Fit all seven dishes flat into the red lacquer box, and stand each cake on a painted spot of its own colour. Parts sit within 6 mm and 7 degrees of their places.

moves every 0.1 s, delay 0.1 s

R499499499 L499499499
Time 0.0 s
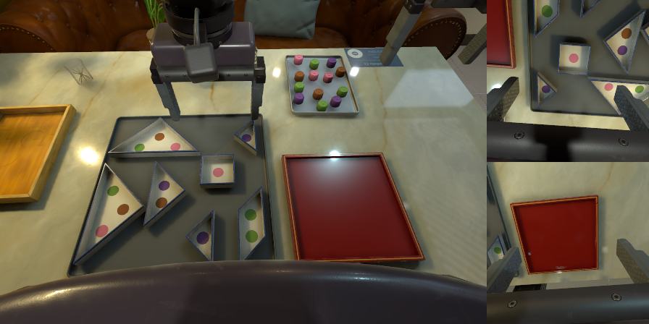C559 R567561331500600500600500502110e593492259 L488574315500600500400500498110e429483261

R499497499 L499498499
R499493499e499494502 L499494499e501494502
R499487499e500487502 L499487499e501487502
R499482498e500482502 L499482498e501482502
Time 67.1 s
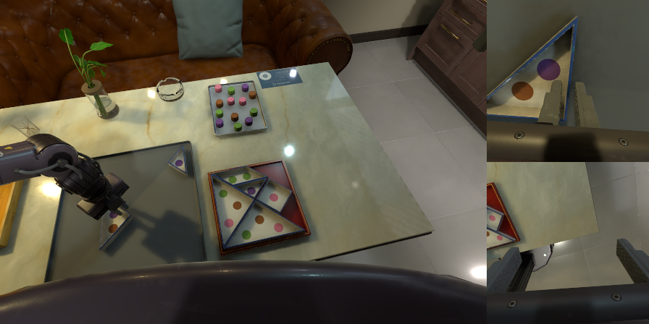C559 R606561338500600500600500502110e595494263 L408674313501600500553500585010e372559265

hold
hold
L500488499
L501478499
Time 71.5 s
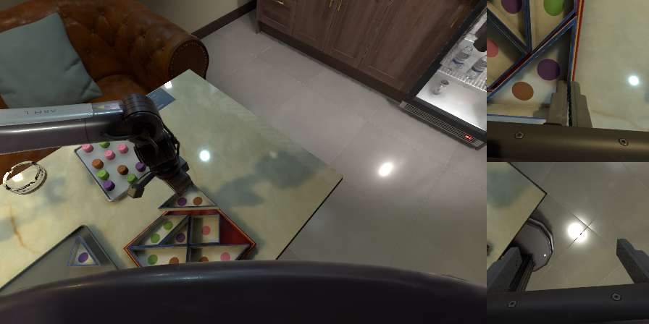C559 R605561338500600500600500502110e595494262 L453660322500600501427500568002e391562292

hold
hold
hold
hold
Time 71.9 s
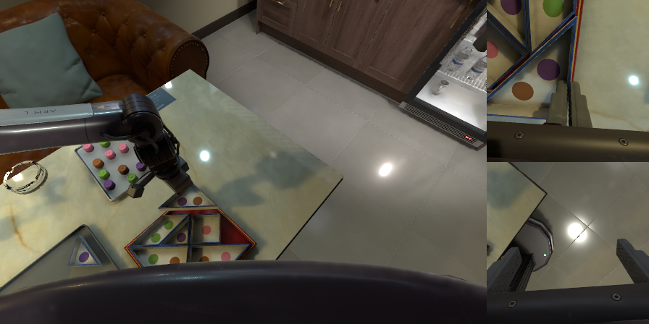C559 R606561338500600500600500502110e595494262 L454660322501600501427500568002e392562293

L500507501
L499515501
L499518500500500501500
L500516499
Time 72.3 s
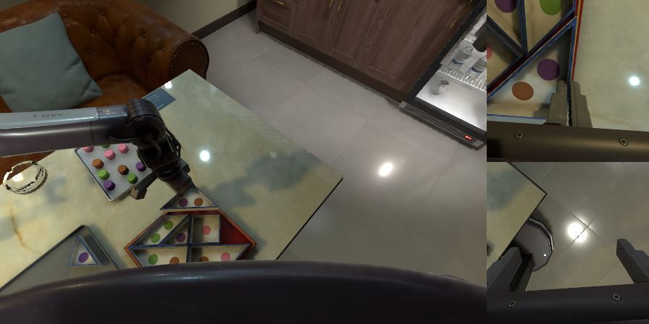C559 R606561338500600500600500502110e595494262 L453664322500600500426500568002e392564293

L500511498500500500500
L499506497
L500503497
L500502498
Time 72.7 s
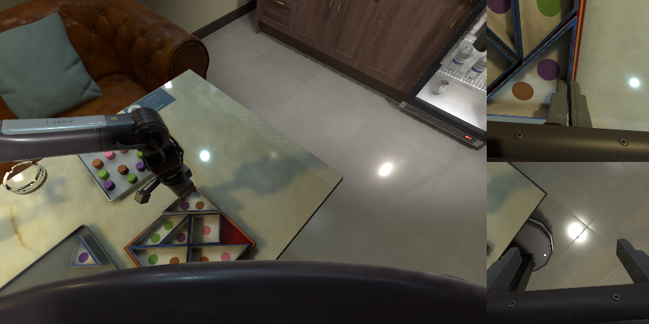C559 R606561338500600500600500502110e595494262 L454669322500600500426500568002e394566294

L499504498
L499506498
L500507499
L500507499
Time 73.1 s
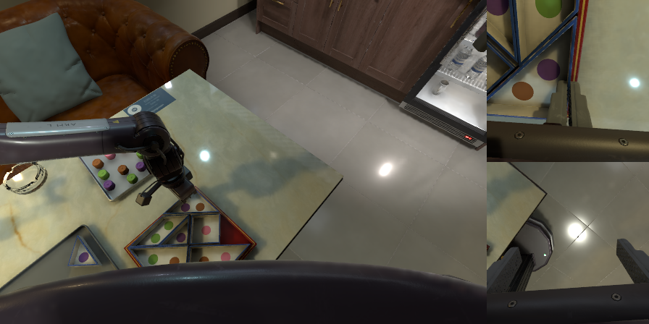C559 R606561338500600500600500502110e595494262 L454672321500600500426500568002e394568294

L500504499
hold
hold
L499500499500500500512
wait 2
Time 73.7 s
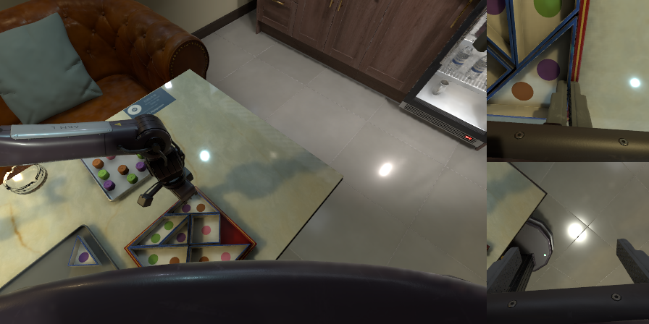C559 R606561338500600500600500502110e595494262 L454673322500600500426500568002e394569294

hold
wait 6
L499499499
hold
hold
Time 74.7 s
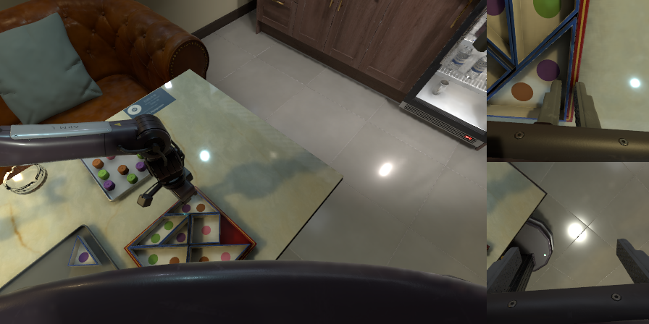C559 R606561338500600500600500502110e595494262 L453673321500600500426500568014e394569294

L499490499
L497480498500501500500
L490474493500504500500e488484493
L481472487500508500500e482482486
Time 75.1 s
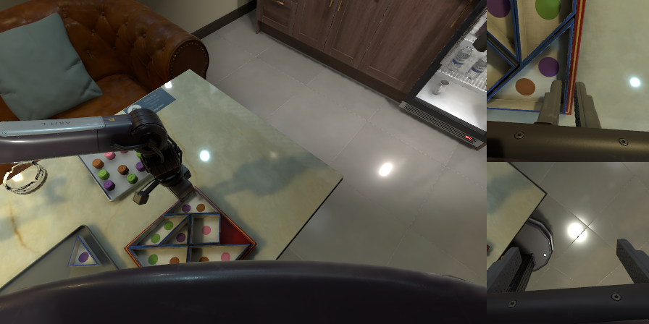C559 R606561338500600500600500502110e595494262 L452668321500600500428500569014e393567293

L471478482500515500500e476484477
L465488477499521500500
L462495475499528500500
L461498476500533500500
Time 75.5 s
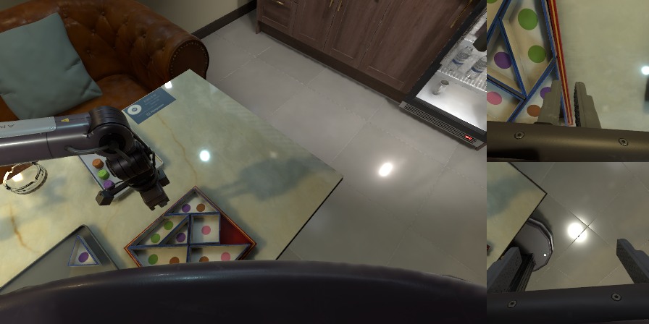C559 R606561338500600500600500502110e595494262 L439660313500600500448500586014e382559283

L461499476500535500500
L462499476500536500500
L462500475500537500500
L462500475500537500500
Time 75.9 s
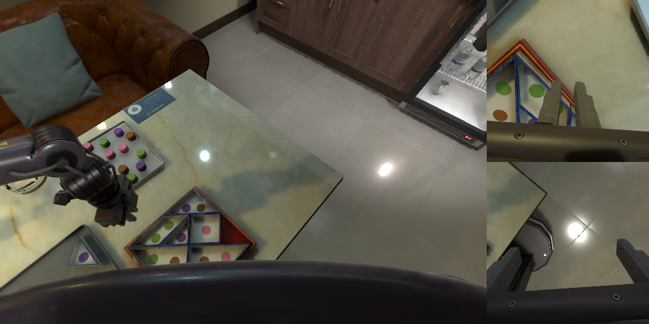C559 R606561338500600500600500502110e595494263 L422659302500600500500500600014e372557264

L462500475500536500500
L462500476500534500500
L462500476500530500500
L463501476500524501500
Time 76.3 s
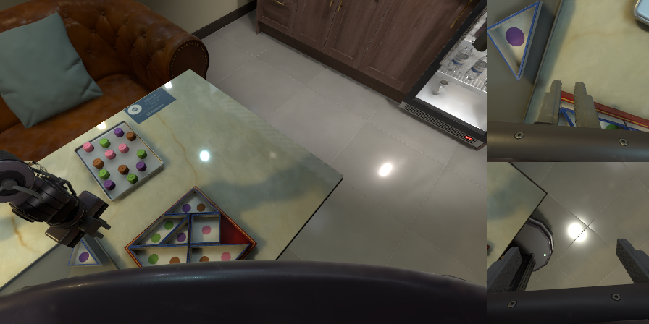C559 R606561338500600500600500502110e595494263 L405660292501600500550500587014e367556241

L469503480500516501500
L477504485500510500500e503500476
L488503491500505500500e502503487
hold
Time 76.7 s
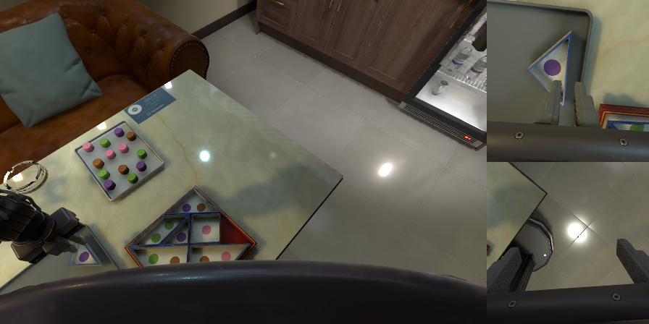C559 R606561339500600500600500502110e595494263 L393661284500600500568500573014e368555225

hold
L500499500
L500501499
L501509499
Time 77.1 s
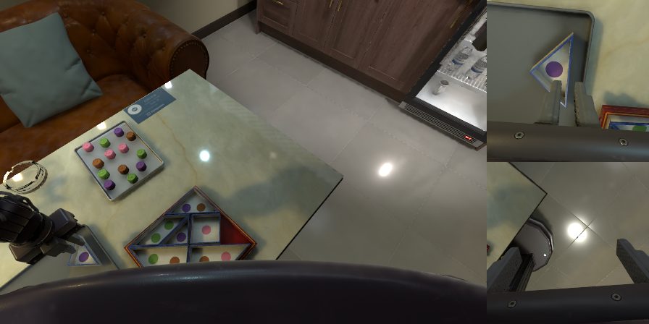C559 R606561339500600500600500502110e595494263 L393661284500600500568500573014e368556224

L501518500
L500522500
L500522499
L501517499
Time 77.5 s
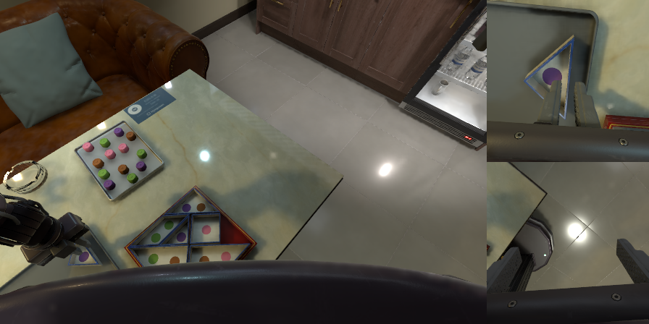C559 R606560339500600500600500502110e595494263 L393669284500600499568500573014e368556229

L501511499
L501505499
hold
hold
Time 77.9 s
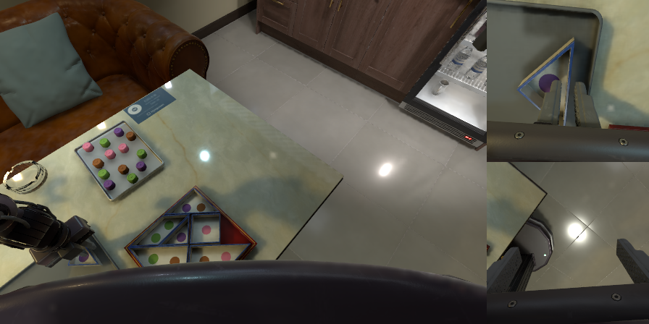C559 R606560339500600500600500502110e595494263 L393674284500600500568500573014e367556233

L500499500501500500486
hold
hold
hold
hold
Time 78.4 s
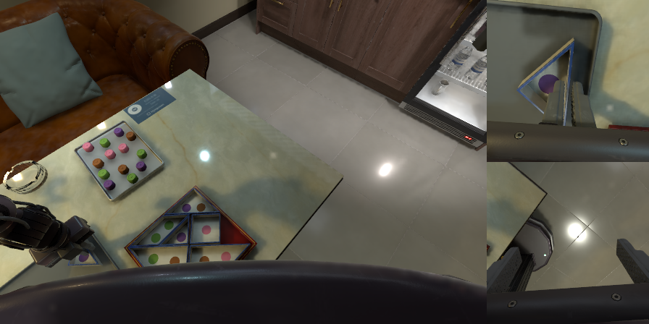C559 R606560339500600500600500502110e595494263 L393674284500600500568500573002e367556233

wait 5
L501500499
hold
hold
L501489499
L503478499
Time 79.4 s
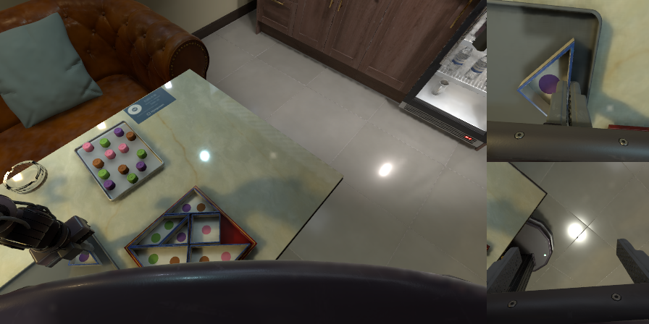C559 R606560339500600500600500502110e595494263 L393673284500600500568500573002e367556233

L511470500
L523469502
L540477505
L554488508
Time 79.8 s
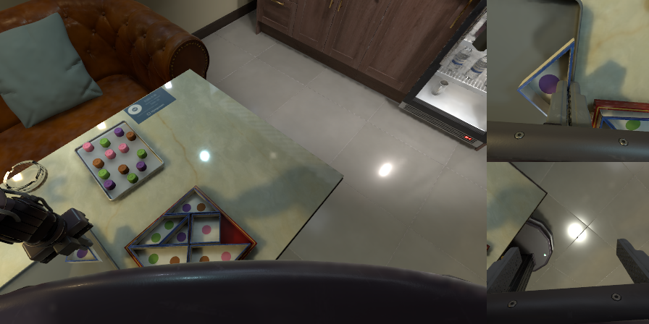C559 R606560339500600500600500502110e595494263 L400661286500600501568499573002e368555228

L560496508
L560499508
L561499508e515507574
L561499507e525508577
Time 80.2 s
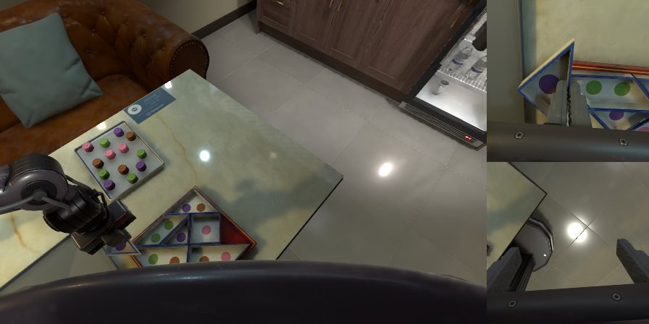C559 R606561339500600500600500502110e595494263 L427659289500600500568500573002e368558251

L561499507500499500500e536510576
L561500507e544512570
L561500508e550512562
L561499508e556510554
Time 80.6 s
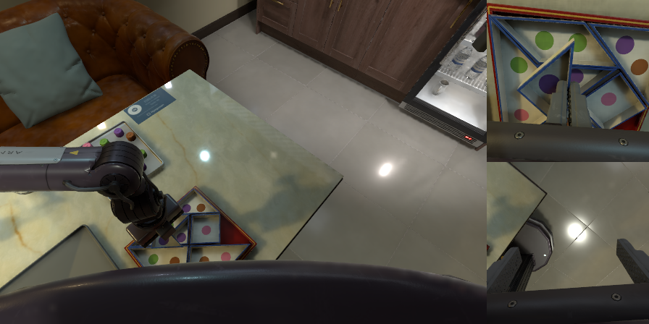C559 R606561338500600500600500502110e595494263 L453660293499600500568500574002e383562284

L560500507e563502548
L559501507e563499539
L553503506e558495529
L544506505e549496519
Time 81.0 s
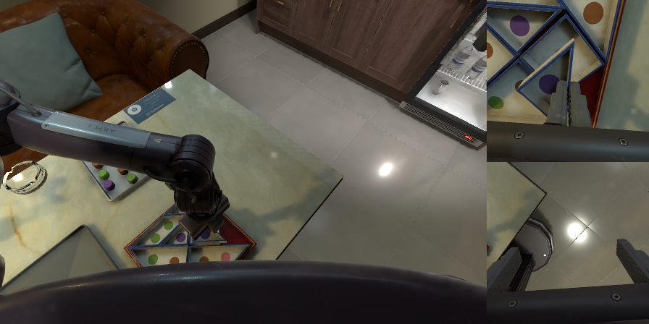C559 R605561338500600500600500502110e595494262 L480660296499600500568500574002e410564305

L532508503
L521508502
L510505501
hold
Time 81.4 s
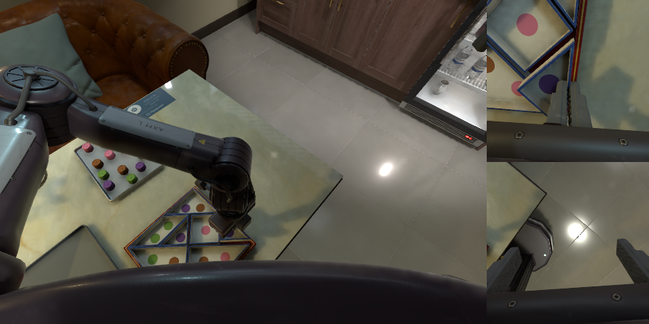C559 R605561338500600500600500502110e594494262 L493664298499600500568500574002e426565311

hold
hold
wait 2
L498499499
hold
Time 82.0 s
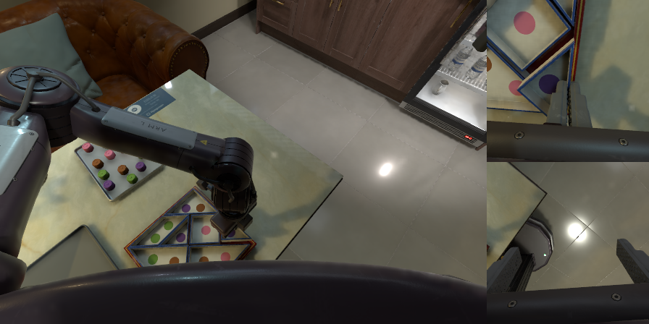C559 R605561338500600500600500502110e594494262 L493664298500600500568500574002e427565311

L498500499
hold
hold
hold
L498506499
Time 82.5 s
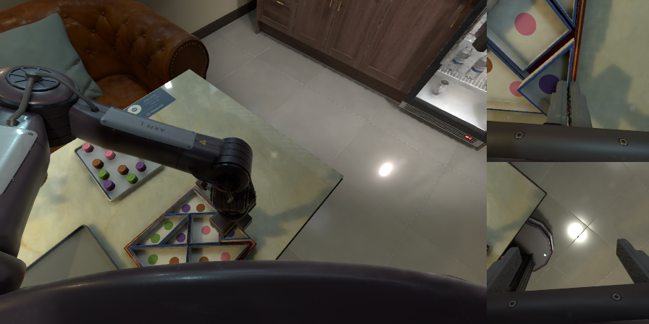C559 R605561338500600500600500502110e595494262 L493664298500600500568500574002e427565311

L498513498500501500500
L498516498
L499516499
L499512499
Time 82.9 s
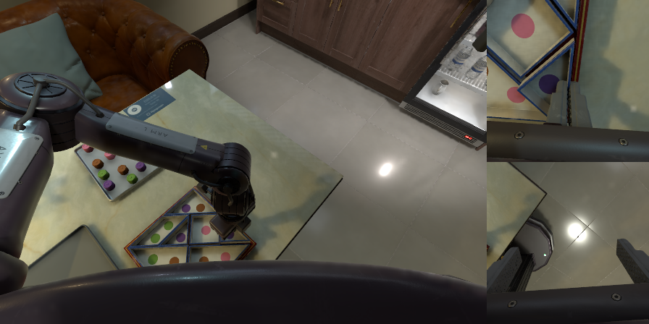C559 R605561338500600500600500502110e595494262 L492669298500600500568500573002e427568310

L499509499
hold
hold
L499500499500500500512
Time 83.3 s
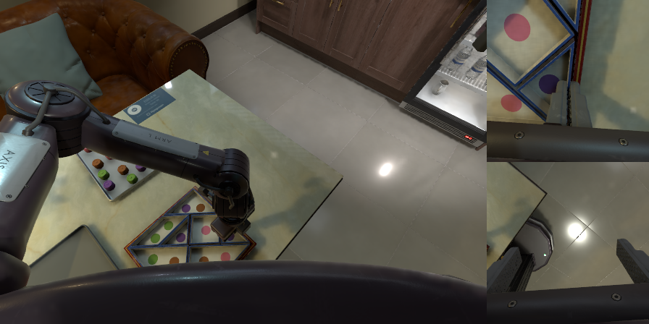C559 R605561338500600500600500502110e595494262 L492673298500600500568500573002e428571310

hold
hold
hold
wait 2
L500491499500500499500
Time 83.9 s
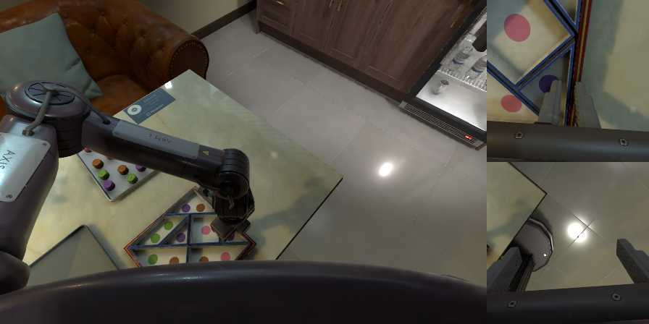C559 R605561338500600500600500502110e595494262 L492673298500600500568500573014e428571310

L497482500
L486477506500501500500
L474478512500502500521e473477497
L460484519500504500500
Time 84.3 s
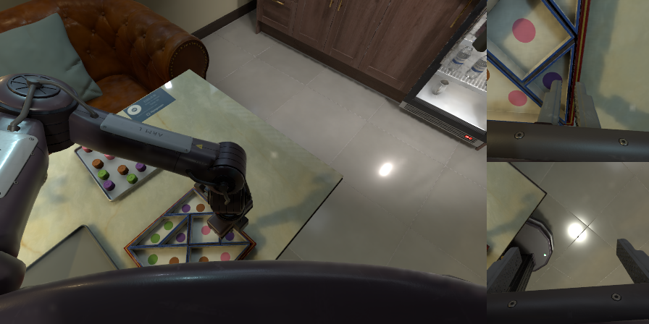C559 R605561338500600500600500502110e594494262 L489667299500600500569500573014e423567310

L449492523500506500500
L444497525500508500500
L443499526500509500500
L443500527500510500500
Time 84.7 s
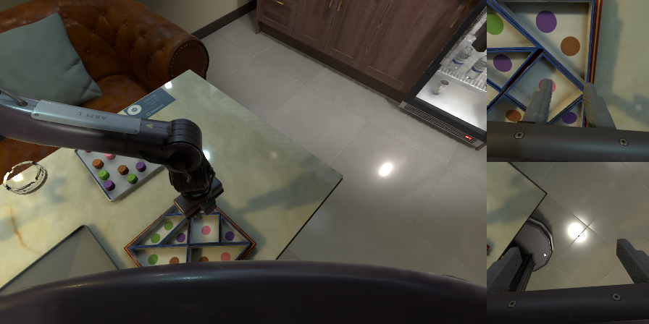C559 R605561338500600500600500502110e595494262 L469663309500600500575500566035e404558303

L444500527500510500500e469488476
L444500526500511500500e475490479
L444500526500511500500
L444500527500510500500e480501480
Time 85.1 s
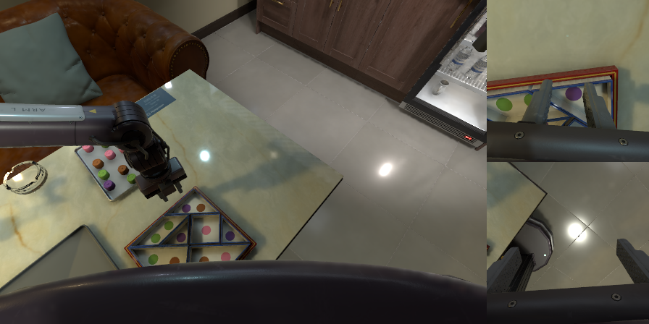C559 R606561338500600500600500502110e595494262 L444663322501600499584500554035e389553292

L445500527501510500500
L449501523501508500500
L456502520500506501500
L466503516500505501500
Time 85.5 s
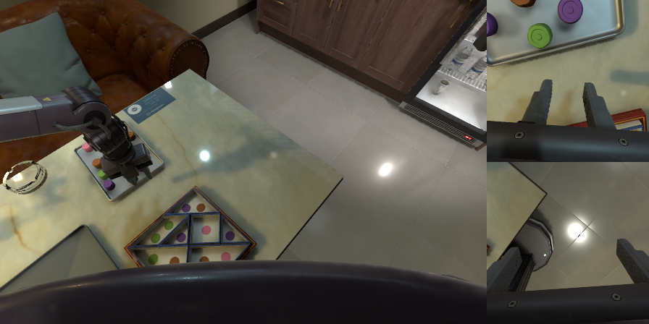C559 R606560338500600500600500502110e595494262 L421663333501600500591499541035e382553283

L476504511
L488503505501501500500
hold
hold
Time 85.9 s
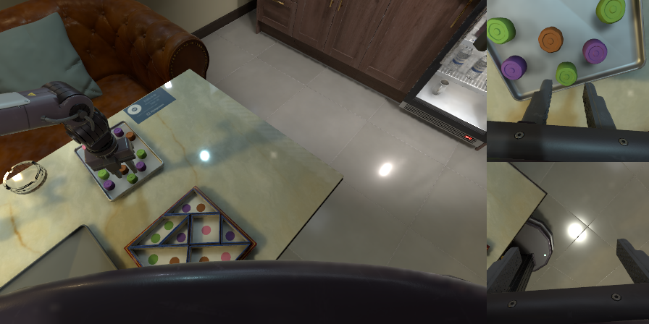C559 R606560338500600500600500502110e595494262 L409665339501600500593499537035e382553283

L500499499
hold
hold
L501499499
hold
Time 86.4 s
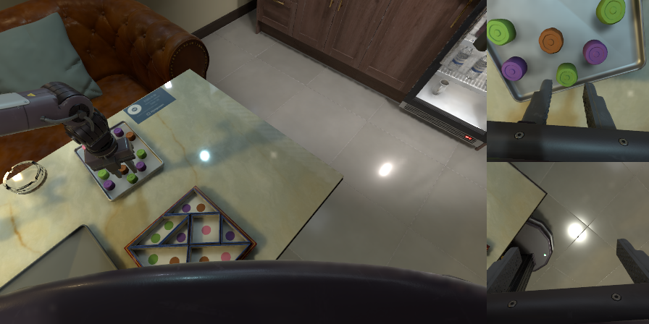C559 R606560338500600500600500502110e595494262 L409665339501600500593499537035e382553283

L501499499
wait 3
L499507499
L498514499499500501500
L498516500
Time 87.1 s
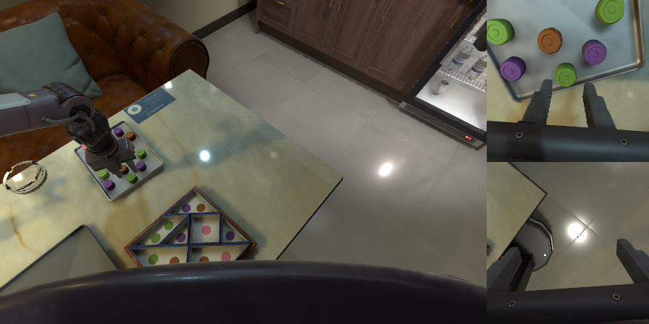C559 R606560338500600500600500502110e595494262 L409666339501600500593499537035e382554283

L499515500500500500495
L499512499
L499509499
L500504499
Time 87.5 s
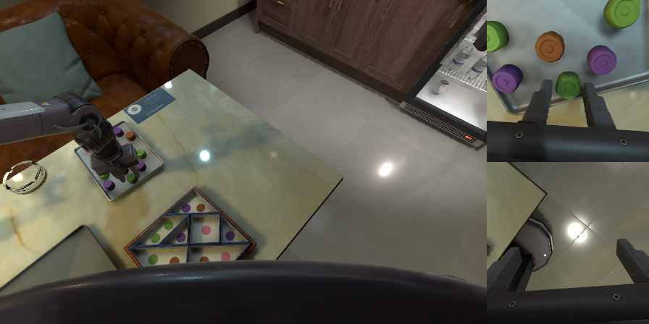C559 R606560338500600500600500502110e595494262 L409673339500600499593500537035e384557286

hold
hold
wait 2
L500499499501500500497
hold
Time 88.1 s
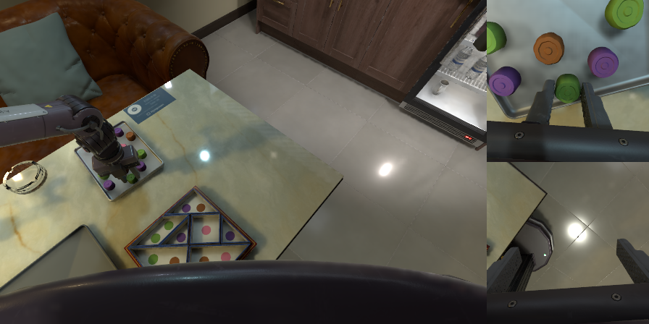C559 R606560338500600500600500502110e595494262 L409674339500600499593500537030e384558286

L500500499500500500500
hold
hold
hold
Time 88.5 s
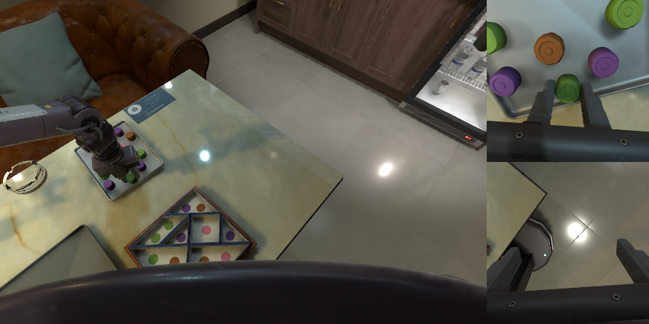C559 R606560338500600500600500502110e595494262 L409674339500600500593500537028e384558286

hold
L500490499
L501480498
L505475491
L510475481
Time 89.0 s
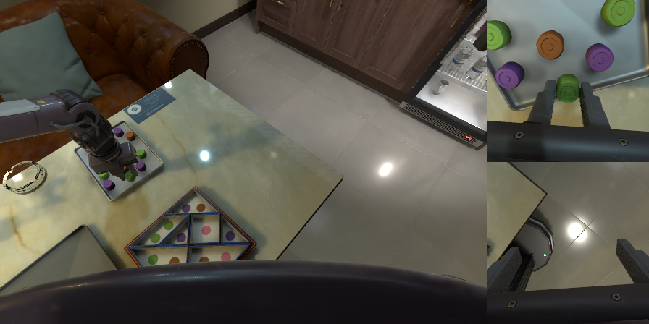C559 R606560338500600500600500502110e595494262 L409668339500600500593500537027e383556284

L518482468500501500500
L525490457
L527496452500502500500
L528499451
